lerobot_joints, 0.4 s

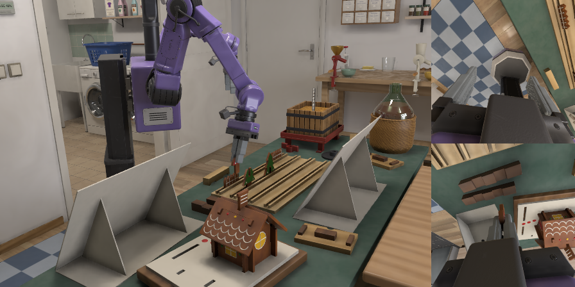R joints 171 13 -30 135 -24 -52 -24, 284 -473 195, -27 -20 -94, 60 -80 -1, 8. L joints 154 46 41 122 -28 -87 77, 423 164 310, 0 -1 -100, -1 -100 1, 94. Torso joints 704. Camera -14 -1664 625, 18 94 -29, 98 -20 -4
{"right_j1.pos": 171.2, "right_j2.pos": 12.7, "right_j3.pos": -29.9, "right_j4.pos": 134.8, "right_j5.pos": -24.0, "right_j6.pos": -51.6, "right_j7.pos": -24.4, "right_grip.pos": 8, "left_j1.pos": 154.0, "left_j2.pos": 46.4, "left_j3.pos": 40.7, "left_j4.pos": 122.1, "left_j5.pos": -27.6, "left_j6.pos": -87.4, "left_j7.pos": 77.0, "left_grip.pos": 100, "t1.pos": 703.6}

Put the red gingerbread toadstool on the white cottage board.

{"right_j1.pos": 169.7, "right_j2.pos": 10.5, "right_j3.pos": -53.1, "right_j4.pos": 130.7, "right_j5.pos": -19.9, "right_j6.pos": -43.4, "right_j7.pos": -53.1, "right_grip.pos": 9, "left_j1.pos": 153.9, "left_j2.pos": 46.3, "left_j3.pos": 40.8, "left_j4.pos": 122.1, "left_j5.pos": -27.5, "left_j6.pos": -87.3, "left_j7.pos": 77.0, "left_grip.pos": 100, "t1.pos": 703.4}
